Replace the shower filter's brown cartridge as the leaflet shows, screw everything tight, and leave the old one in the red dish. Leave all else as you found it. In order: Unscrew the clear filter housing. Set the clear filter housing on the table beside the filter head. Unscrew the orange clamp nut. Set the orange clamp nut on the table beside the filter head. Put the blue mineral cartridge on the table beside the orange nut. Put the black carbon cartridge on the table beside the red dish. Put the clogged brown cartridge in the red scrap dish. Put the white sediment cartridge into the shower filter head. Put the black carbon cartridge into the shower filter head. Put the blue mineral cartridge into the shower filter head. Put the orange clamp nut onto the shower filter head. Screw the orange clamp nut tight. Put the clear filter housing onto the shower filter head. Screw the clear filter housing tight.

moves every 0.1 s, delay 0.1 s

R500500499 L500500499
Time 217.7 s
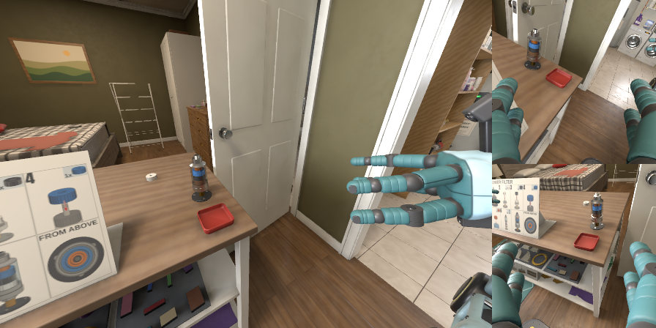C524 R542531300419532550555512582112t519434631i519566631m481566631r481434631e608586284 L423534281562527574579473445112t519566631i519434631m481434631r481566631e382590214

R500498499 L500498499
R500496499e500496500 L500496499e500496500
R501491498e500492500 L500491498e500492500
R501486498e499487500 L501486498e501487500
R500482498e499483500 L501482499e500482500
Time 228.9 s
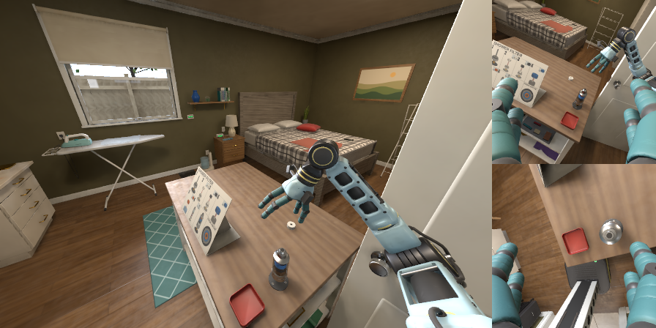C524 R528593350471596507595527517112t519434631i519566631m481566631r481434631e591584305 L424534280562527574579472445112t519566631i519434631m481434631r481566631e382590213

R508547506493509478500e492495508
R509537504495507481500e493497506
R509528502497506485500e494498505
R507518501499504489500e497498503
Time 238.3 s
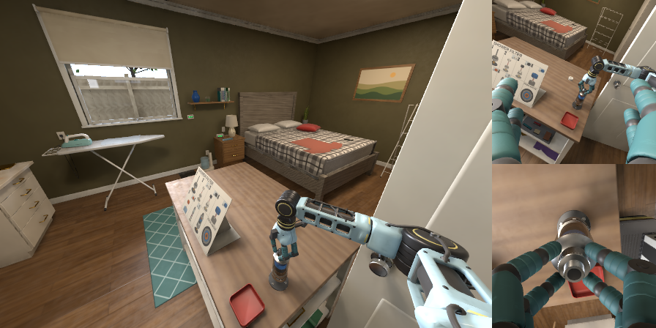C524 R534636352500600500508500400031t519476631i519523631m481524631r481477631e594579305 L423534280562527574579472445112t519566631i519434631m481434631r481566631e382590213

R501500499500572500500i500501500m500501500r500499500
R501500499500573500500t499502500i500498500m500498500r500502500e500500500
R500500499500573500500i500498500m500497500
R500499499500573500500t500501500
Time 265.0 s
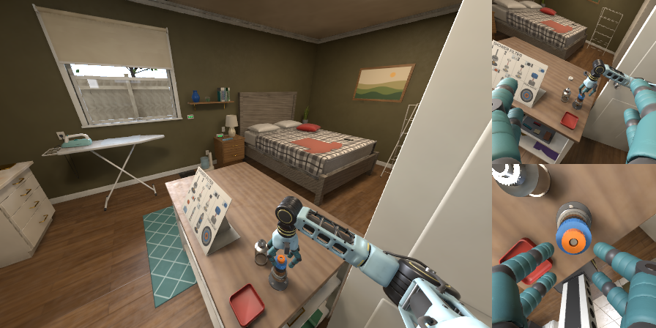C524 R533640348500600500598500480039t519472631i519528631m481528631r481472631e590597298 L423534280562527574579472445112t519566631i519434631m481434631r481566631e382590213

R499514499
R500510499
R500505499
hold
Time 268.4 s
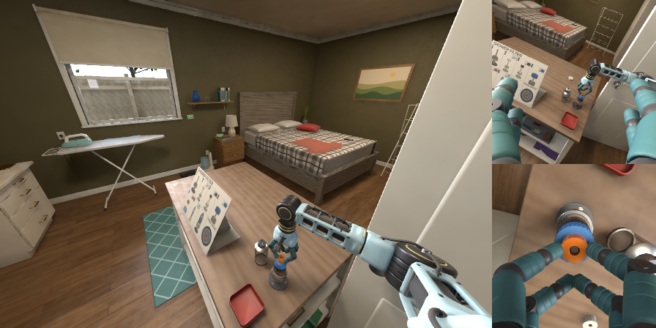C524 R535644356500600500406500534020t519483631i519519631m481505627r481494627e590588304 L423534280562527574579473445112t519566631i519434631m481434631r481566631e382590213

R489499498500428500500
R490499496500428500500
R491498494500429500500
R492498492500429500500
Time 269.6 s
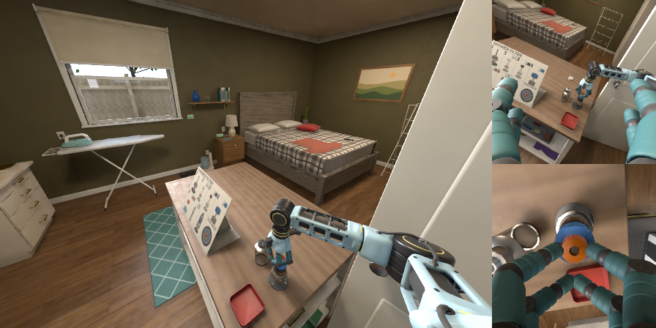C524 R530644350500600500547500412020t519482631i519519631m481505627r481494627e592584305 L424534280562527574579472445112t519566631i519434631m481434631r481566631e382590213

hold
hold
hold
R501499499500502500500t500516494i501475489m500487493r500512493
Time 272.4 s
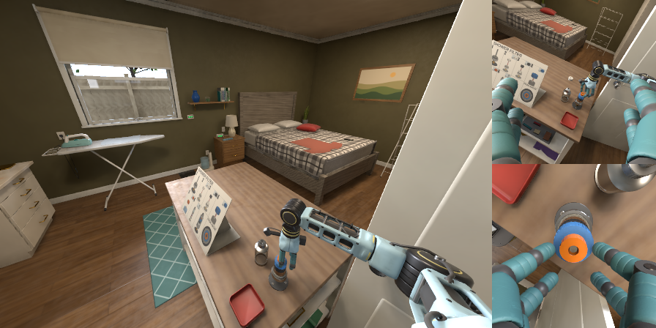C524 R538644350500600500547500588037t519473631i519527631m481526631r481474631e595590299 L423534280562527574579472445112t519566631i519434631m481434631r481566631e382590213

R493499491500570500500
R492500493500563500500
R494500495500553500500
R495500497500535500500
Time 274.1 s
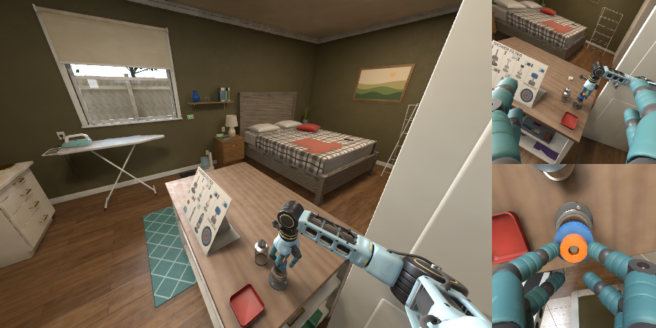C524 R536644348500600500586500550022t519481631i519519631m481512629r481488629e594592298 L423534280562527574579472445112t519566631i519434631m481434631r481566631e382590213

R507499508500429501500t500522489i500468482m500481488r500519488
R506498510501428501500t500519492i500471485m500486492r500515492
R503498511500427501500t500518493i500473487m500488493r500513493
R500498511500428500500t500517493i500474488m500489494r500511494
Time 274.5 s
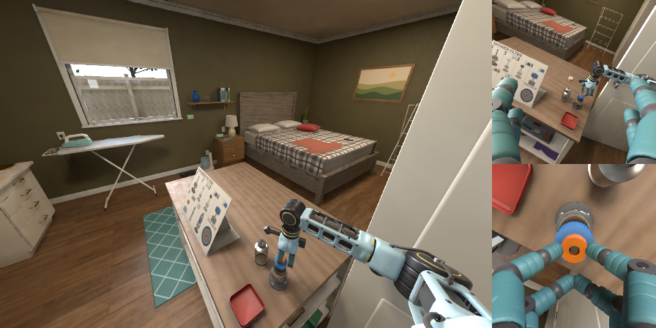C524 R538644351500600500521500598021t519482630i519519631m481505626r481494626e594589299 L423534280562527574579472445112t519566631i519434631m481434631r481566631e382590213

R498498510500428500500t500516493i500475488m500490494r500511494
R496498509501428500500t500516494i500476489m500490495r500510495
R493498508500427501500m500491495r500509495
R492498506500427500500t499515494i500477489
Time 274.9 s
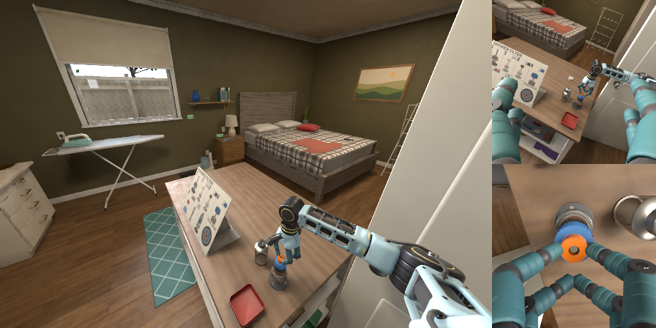C524 R537644355500600500440500580021t519482630i519519631m481505626r481494626e592588302 L423534280562527574579472445112t519566631i519434631m481434631r481566631e382590213

R490499504500427500500
R490498502500427500500i500477490r500509496
R489498500500428500500e494495507
R489498497500428500500
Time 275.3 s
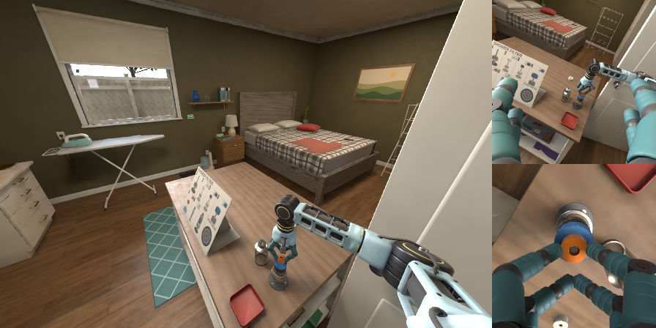C524 R534644356500600500400500506021t518482630i519519631m481505626r481494626e590588304 L424534280562527574579472445112t519566631i519434631m481434631r481566631e382590213

R490498495500428500500
R491499493500427500500
R493498491500427500500
R495498489500427500500
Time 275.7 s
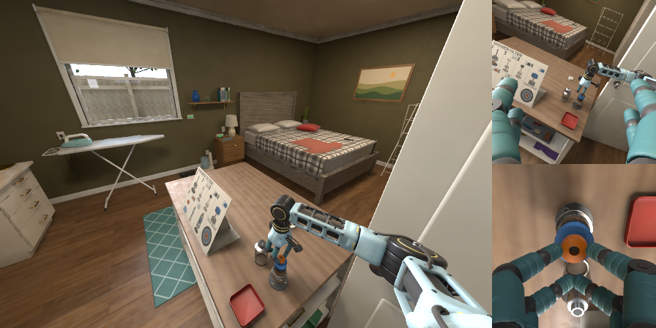C524 R530644355500600500439500421021t518482630i519519631m481505626r481494627e589586305 L424534280562527574579472445112t519566631i519434631m481434631r481566631e382590213

R497498488500428500500
R499498488500428500500
R502498488500429500500
R503498489500436500500
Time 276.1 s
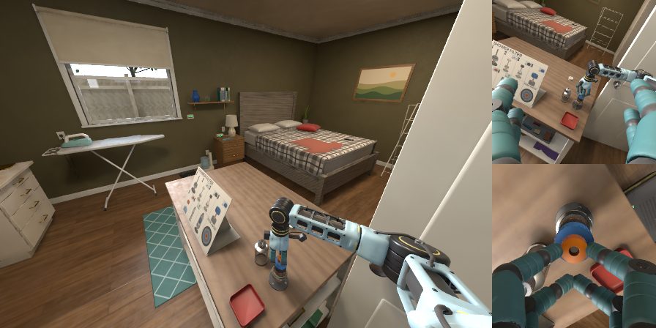C524 R529644351500600500509500400021t518482630i519519631m481505626r481494627e591584305 L424534280562527574579472445112t519566631i519434631m481434631r481566631e382590213

R504499491500446500500m500492496
R503499494500465500500
hold
hold
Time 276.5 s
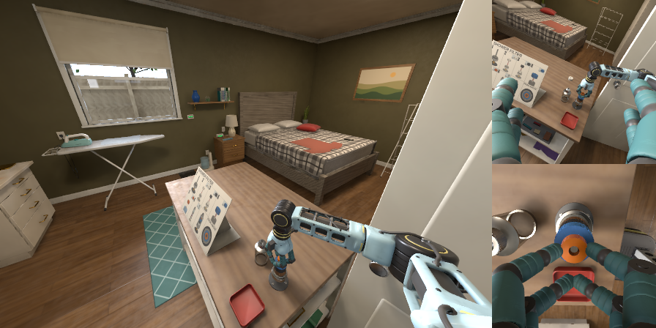C524 R530644349500600500562500422021t518482630i519519631m481505626r481494627e592583304 L424534280562527574579472445112t519566631i519434631m481434631r481566631e382590213

hold
hold
R501498499500502500500t500511496i500483493m500494497r500506497
R500498499500505500500t500504499i500494498m500498499r500502499
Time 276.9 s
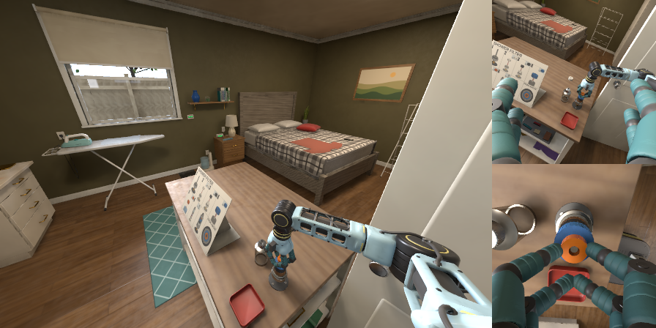C524 R530644349500600500563500423021t518481630i519519631m481505626r481494627e592583304 L424534280562527574579472445112t519566631i519434631m481434631r481566631e382590213

R500499500500513500500t500499500i500501500m500501500r500499500
R499499502500522500500t500497500i500503500m500503500r500497500
R498499505500540500500t500496500i500505500m500505500r500495500
R498499507500556500500t500493500i500508500m500514503r500487503
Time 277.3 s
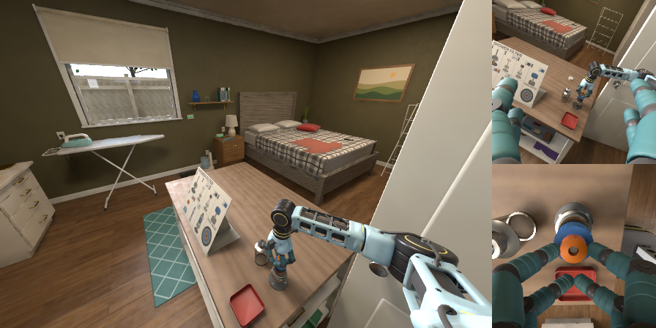C524 R530643350500600500543500410028t518478631i519522631m481508627r481491627e592584305 L424534280562527574579472445112t519566631i519434631m481434631r481566631e382590213

R498500509500566500500i500506500m500515503r500485503
R500500510500571500500t500497500i500502500m500514503r500487503
R503499510500572500500m500509502r500491502e494503503
R505499509500573500500
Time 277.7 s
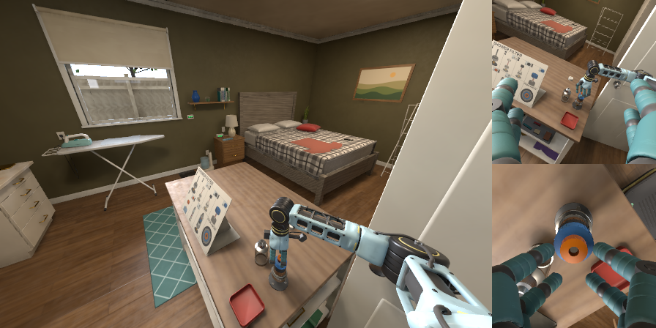C524 R530644354500600500464500407038t518473631i519527631m481523630r481477630e589586305 L424534280562527574579472445112t519566631i519434631m481434631r481566631e382590213

R507499508500573500500m500503501
R509500506500573500500
R510500504500572500500
R511499502500572500500
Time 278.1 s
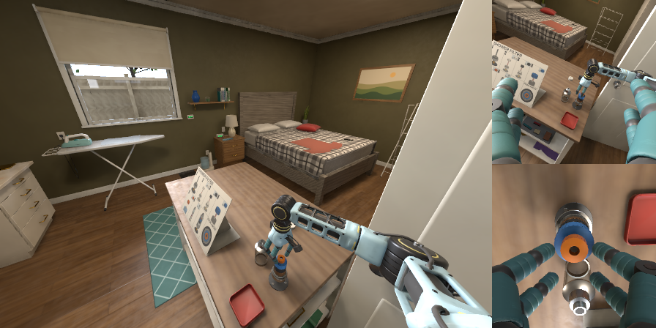C524 R532644356500600500406500467037t518473631i519527631m481526631r481474631e589587305 L424534280562527574579472445112t519566631i519434631m481434631r481566631e382590213

R512499499500572500500
R512499497500573499500
R511500495500573499500
R510499493500573500500
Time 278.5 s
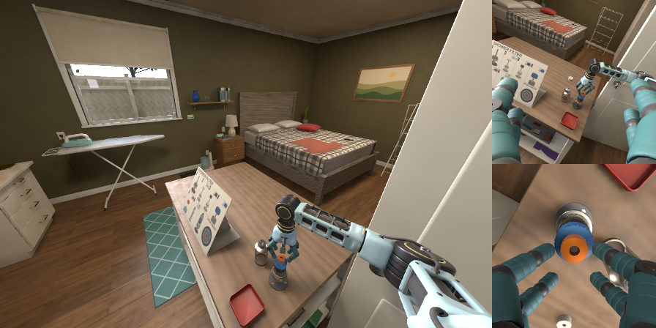C524 R536644356500600500414500550037t518473631i519526631m481526631r481474631e591588303 L424534280562527574579472445112t519566631i519434631m481434631r481566631e382590213

R508499491500572500500
R506500489500572500500e507500494
R503500488500572500500
R501500488500573500500
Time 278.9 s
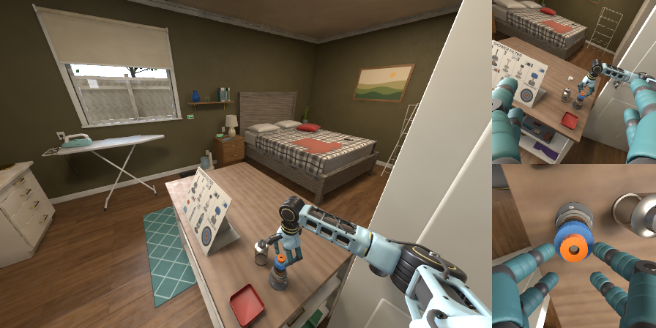C524 R538644353500600500482500598037t518473631i519526631m481526631r481474631e594588300 L424534280562527574579472445112t519566631i519434631m481434631r481566631e382590213

R499499488500573500500
R497499489500573500500
R495499490500573500500
R493500491500571500500
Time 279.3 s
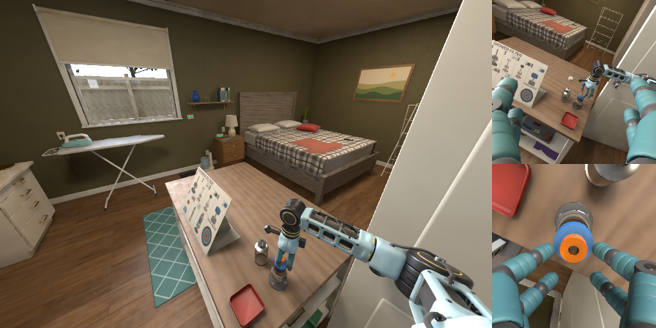C524 R537643349500600500571500570037t518473631i519526631m481526631r481474631e594591298 L423534280562527574579472445112t519566631i519434631m481434631r481566631e382590213

R492500492500564500500
R493500495500554500500
R495499497500535500500
hold
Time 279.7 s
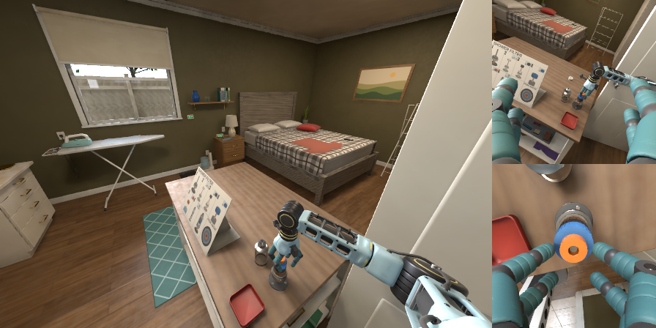C524 R535644348500600500597500522037t518473631i519526631m481526631r481474631e593594298 L423534280562527574579472445112t519566631i519434631m481434631r481566631e382590213

hold
hold
hold
R501500499501498500500t501505500i500494500m500495500r500504500
R501500499500497500500t501510500i500490500
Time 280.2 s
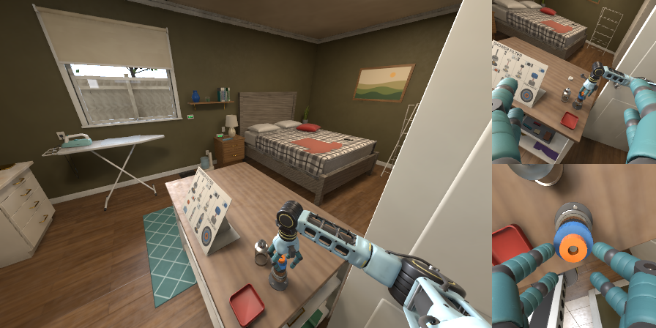C524 R535643348500600500598500518037t518473631i519526631m481526631r481474631e592595298 L423534280562527574579472445112t519566631i519434631m481434631r481566631e382590213

R501500499500496500500i500495500r500504500
R501499499500494500500t500504500i500495500m500496500r500504500
R502499500500488500500t500499500i500501500m500496500r500504500
R504500500500478500500m500496500r500504500
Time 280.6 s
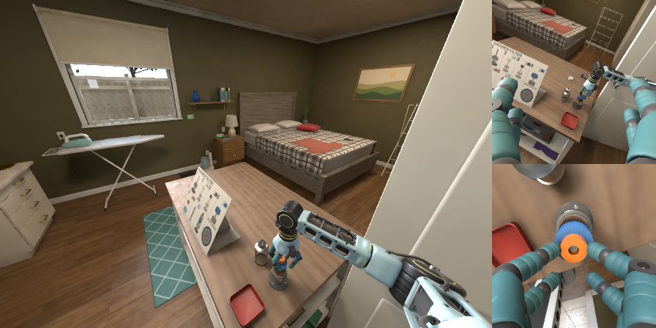C524 R535643348500600500597500524024t519480631i519521631m481521631r481479631e593594298 L424534280562527574579472445112t519566631i519434631m481434631r481566631e382590213

R506500502500461500500t500501500i500498500m500499500r500500501
R508499504500445500500t500513496i500481493m500484494r500516494
R508499506500434500500t500524489i500465482m500469483r500531483
R507499508500429500500t500530484i500458473m500463475r500538475
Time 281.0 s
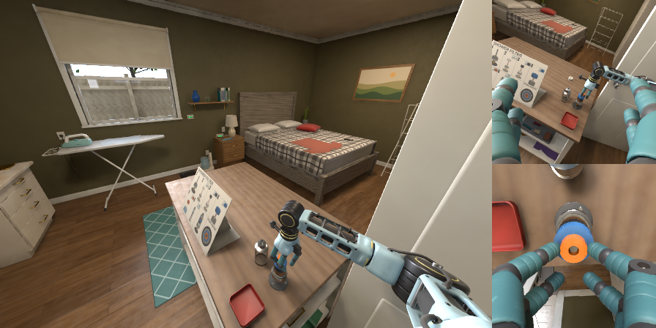C524 R537644349500600500575500566022t519481631i519519631m481512629r481487629e594591298 L423534280562527574579472445112t519566631i519434631m481434631r481566631e382590213

R506499509500428501500t499526487i500462477m500478485r500523485
R503499510500428501500t499522490i500466481m500483490r500517490
R501498511500428501500t499520492i500468484m500486492r500515492
R499498510501427500500t500519492i500470485m500487493r500513493
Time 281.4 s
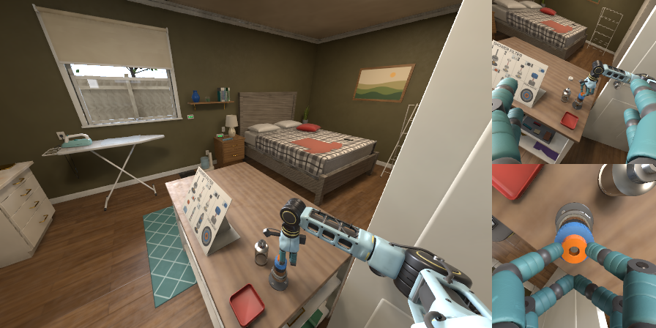C524 R538644352500600500500500600020t518482630i519519631m481505625r481494626e594589300 L423534280562527574579472445112t519566631i519434631m481434631r481566631e382590213

R496499510501427500500t500518493i500471486m500488494r500512494
R494499508500428500500i500473487m500489494r500511494
R492498507500428500500t500517493m500490494
R491499505500428500500i500474488m500490495r500510495e492495509
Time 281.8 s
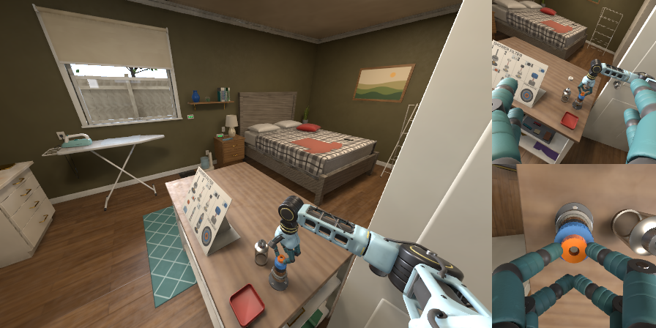C524 R536644356500600500417500556021t519482630i519519631m481505626r481494626e591588303 L424534280562527574579472445112t519566631i519434631m481434631r481566631e382590213

R490499502500427500500t500516493i500475488m500491495r500509495
R489498500500427500500t500516494i500475489
R490499497500428500500
R490498495500428500500
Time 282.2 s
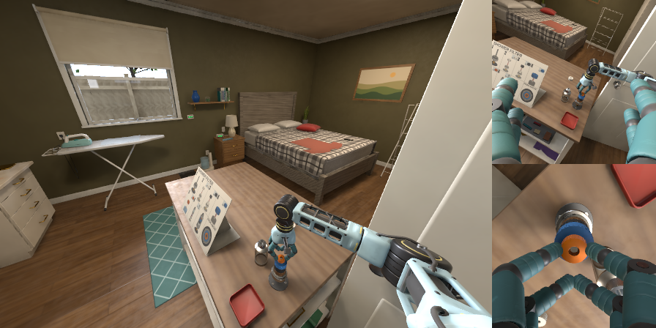C524 R533644356500600500401500484021t519482630i519519631m481505626r481494626e589587305 L424534280562527574579472445112t519566631i519434631m481434631r481566631e382590213

R491498493500428500500m500491496
R492499491500427500500
R495499489500427500500
R497499488500428500500
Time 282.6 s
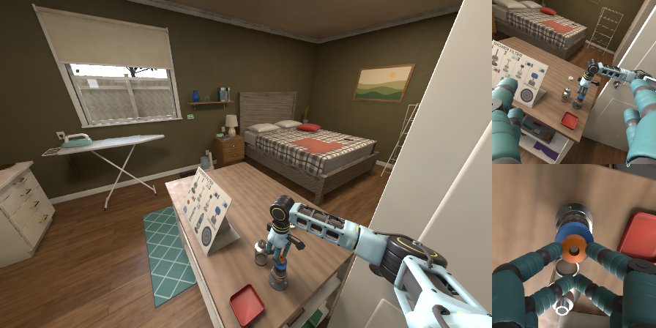C524 R530644354500600500447500415021t519482630i519519631m481505626r481494626e589586305 L424534280562527574579472445112t519566631i519434631m481434631r481566631e382590213

R499498488500428500500t499515494i500476489m500492496r500508496
R501499488500429500500
R503499489500436500500
R504499491500446500500
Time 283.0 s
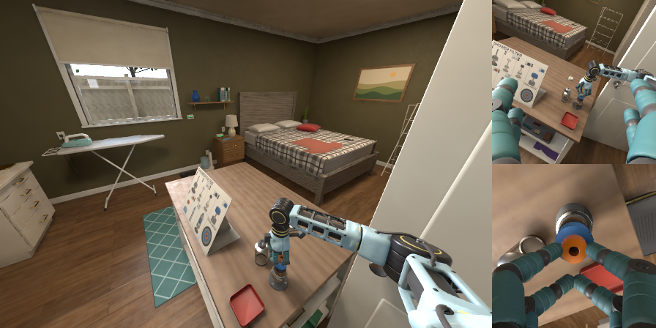C524 R529644351500600500529500404021t518481630i519519631m481505626r481494626e591584305 L424534280562527574579472445112t519566631i519434631m481434631r481566631e382590213

R503499494500465500500
hold
hold
hold
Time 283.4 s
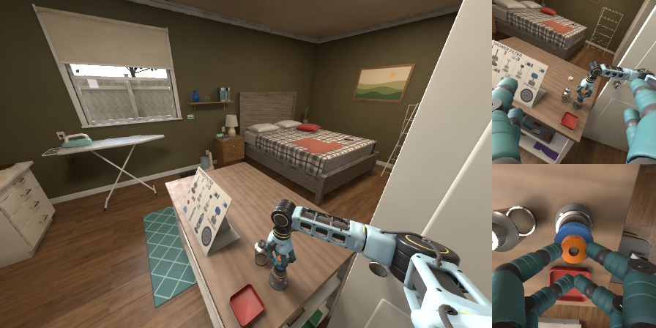C524 R530644349500600500564500423021t518481630i519519631m481505626r481494626e592583304 L424534280562527574579472445112t519566631i519434631m481434631r481566631e382590213

hold
R500499499500502500500t500512496i500481493m500494497r500506497
R500499499500505500500t500504499i500494498m500498499r500502499
R499499500500513500500t500499500i500501500m500501500r500499500
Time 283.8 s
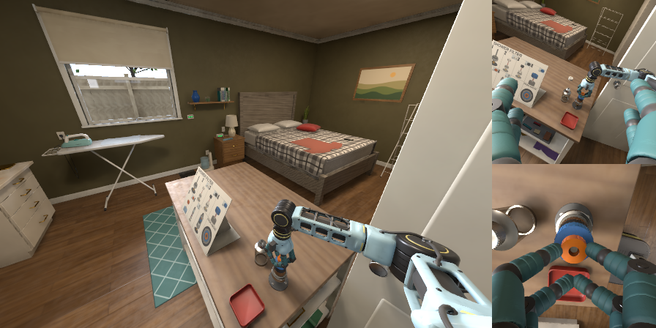C524 R530643349500600500561500421023t518480631i519519631m481506626r481493626e592583304 L424534280562527574579472445112t519566631i519434631m481434631r481566631e382590213

R498499502500522500500t500497500i500503500m500503500r500497500
R498499505500540500500t500496500i500505500m500505501r500495501
R498499507500556500500t500493500i500508500m500514503r500487503
R499500509500567500500t500495500i500506500m500515504r500486504
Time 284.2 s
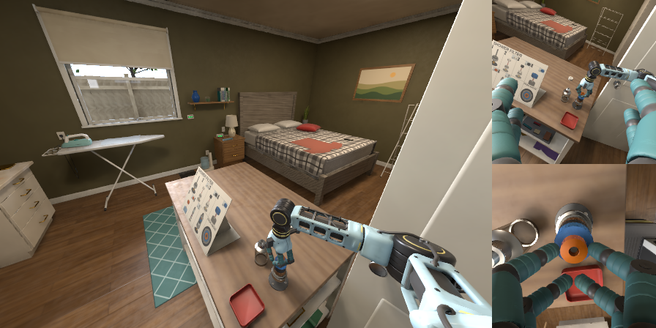C524 R529643351500600500526500403032t518476631i519524631m481511627r481488627e591584305 L424534280562527574579472445112t519566631i519434631m481434631r481566631e382590213

R501500510500571500500i500503500m500514503r500487503
R502499510500572500500m500509502r500491502e495504502
R505499509501572500500i500499500e497502502
R507499508501573500500m500503501
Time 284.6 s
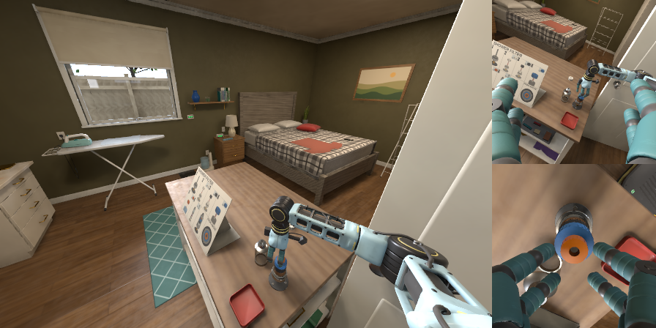C524 R530643354500600500445500417038t518473631i519527631m481524631r481475631e589586306 L424534280562527574579472445112t519566631i519434631m481434631r481566631e382590213

R509499506500573500500
R510499504500573500500
R511500502500572500500m500501500r500499500
R512500499500572500500
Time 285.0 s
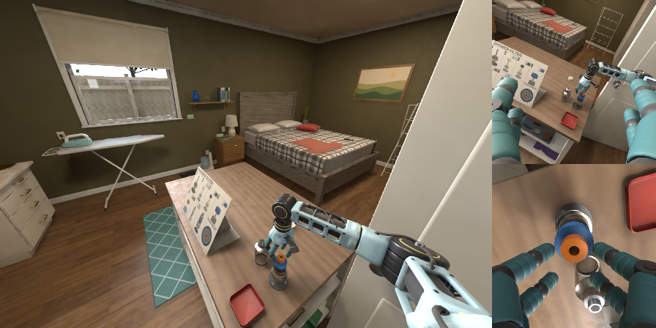C524 R533643356500600500401500488037t518473631i519527631m481526631r481474631e590587305 L424534280562527574579472445112t519566631i519434631m481434631r481566631e382590213

R512500497500573500500
R511499495500573500500
R509499493500573500500
R508500491500572500500
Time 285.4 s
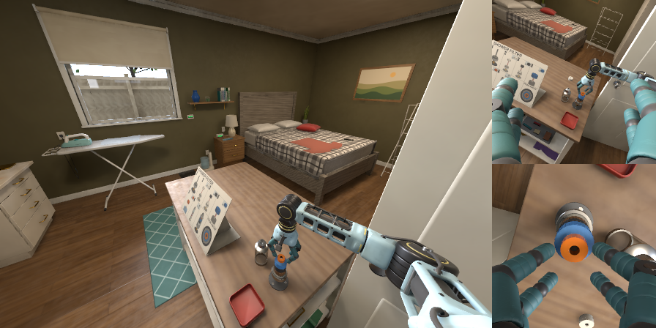C524 R537643355500600500427500568037t518473631i519527631m481526631r481473631e592588302 L424534280562527574579472445112t519566631i519434631m481434631r481566631e382590213

R506500489500572500500
R504499488500573500500e506500494
R502499488500573500500
R499499488500573500500
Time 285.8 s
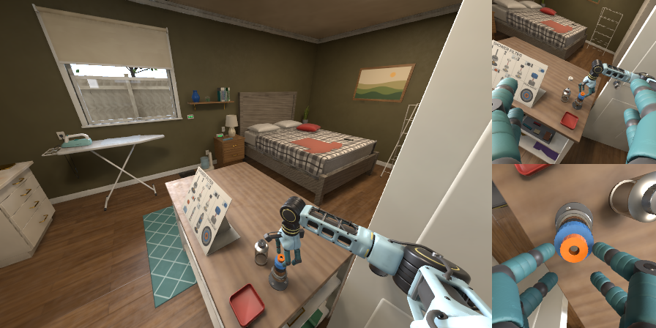C524 R538643352500600500504500600037t518473631i519527631m481526631r481473631e595588300 L423534280562527574579472445112t519566631i519434631m481434631r481566631e382590213

R496500488500573500500
R494500490500573500500
R493500491500571500500
R493499493500564500500
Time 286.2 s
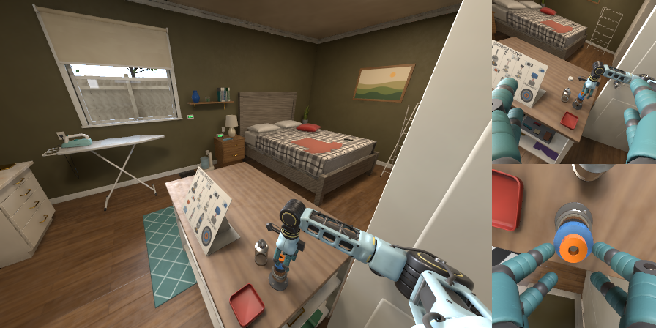C524 R537643349500600500578500562037t518473631i519527631m481526631r481473631e594591298 L423534280562527574579472445112t519566631i519434631m481434631r481566631e382590213

R493499495500553500500
R495500497500535500500
hold
hold
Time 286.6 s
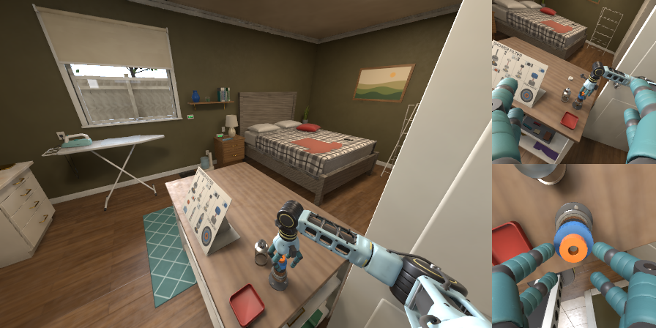C524 R535643348500600500598500518037t518473631i519527631m481526631r481473631e593594298 L423534280562527574579472445112t519566631i519434631m481434631r481566631e382590213

hold
hold
R501499499500498500500t500505500i500495500m500495500r500506500
R501499499500497500500t500510500r500510500
R501499499500496500500i500495500m500495500r500505500
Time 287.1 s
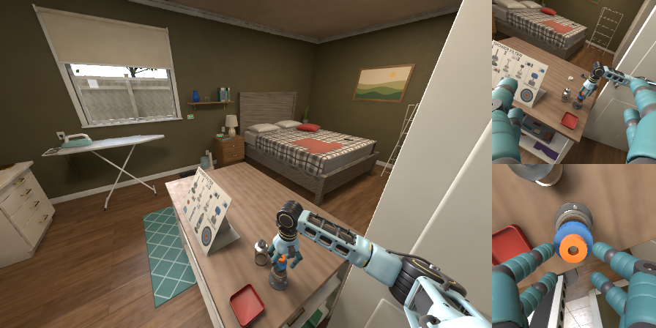C524 R535643348500600500598500518033t518475631i519525631m481525631r481476631e593594298 L423534280562527574579472445112t519566631i519434631m481434631r481566631e382590213

R501499499500494500500t500504500i500495500m500495500r500505500
R503499499500487500500t500498500i500495500m500495500r500503500
R505500500500478500500t500501500i500499500m500499500r500501500
R507500502500461500500t500513496i500483494m500484494r500516494
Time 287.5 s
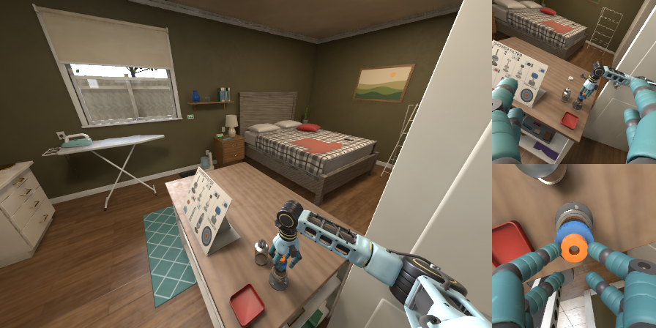C524 R535643348500600500596500528025t518479631i519520631m481519631r481482631e593593298 L424534280562527574579472445112t519566631i519434631m481434631r481566631e382590213

R508500504500445500500t500524490i500470485m500471485r500530485
R508499507500434500500t500528486i500463478m500465478r500535478
R507499508500429500500t500524488i500467481m500480487r500520487
R505499510500428501500t500520491i500471485m500486492r500514492
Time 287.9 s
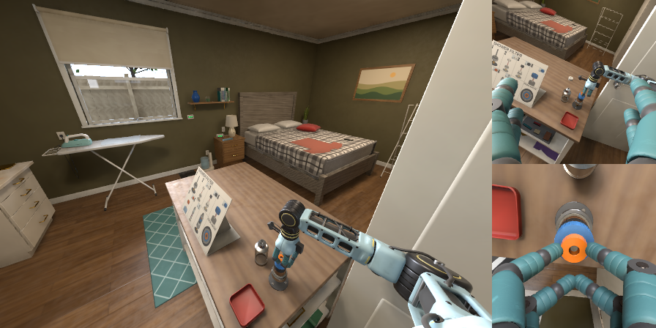C524 R537643349501600500560500580020t518482630i519519631m481506626r481496626e595590299 L423534280562527574579472445112t519566631i519434631m481434631r481566631e382590213

R503499511500428501500t500517493i500474488m500489494r500511494
R501499511500428501500t500516494i500475489m500490495r500509495
R498498510501427500500t500516494i500477489m500491495
R495499509501427500500t500515494i500478490m500492496r500508496
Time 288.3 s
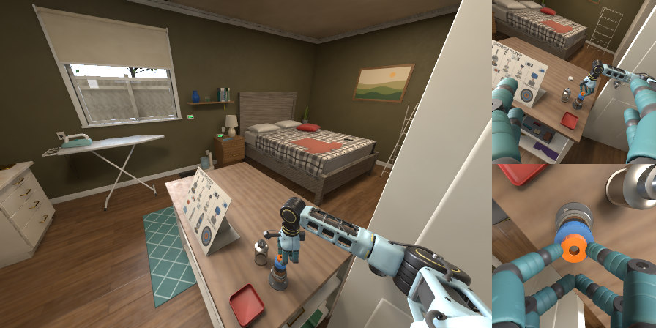C524 R538643353500600500479500598021t518482630i519519631m481506626r481495626e593588301 L423534280562527574579472445112t519566631i519434631m481434631r481566631e382590213

R493499508500427500500
R492499506500428500500r500507496
R490499504500428500500
R489499502500428500500
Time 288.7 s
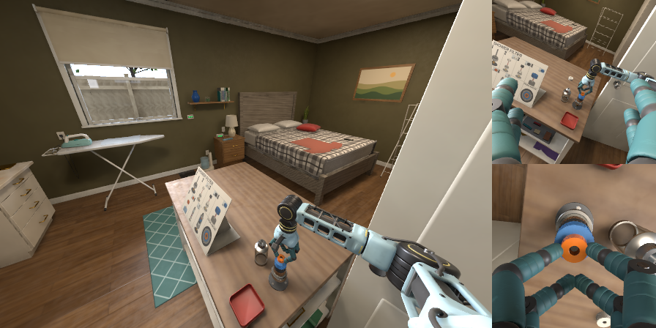C524 R536643356500600500412500547021t518482630i519519631m481507626r481495626e591588303 L423534280562527574579472445112t519566631i519434631m481434631r481566631e382590213

R489498500500427500500e493495508
R489498497500427500500
R490499495500427500500
R491499492500428500500
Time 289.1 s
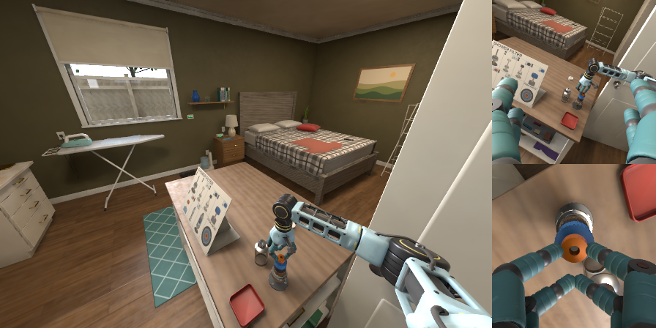C524 R532643356500600500407500464021t518482630i519519631m481506626r481495626e589586305 L424534280562527574579472445112t519566631i519434631m481434631r481566631e382590213

R493499490500428500500
R495498489500428500500
R497497488500427500500
R499497488500427500500i500477490m500491496r500509496
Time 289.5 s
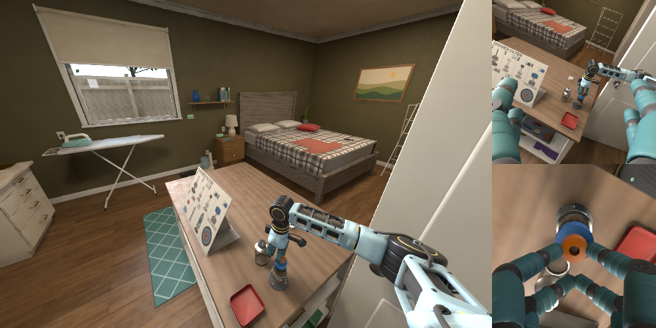C524 R530643353500600500467500406021t518482630i519519631m481506626r481495626e590585305 L424534280562527574579472445112t519566631i519434631m481434631r481566631e382590213

R502497488500429500500
R503497489500436500500
R504498491500447500500
R503498494500465500500
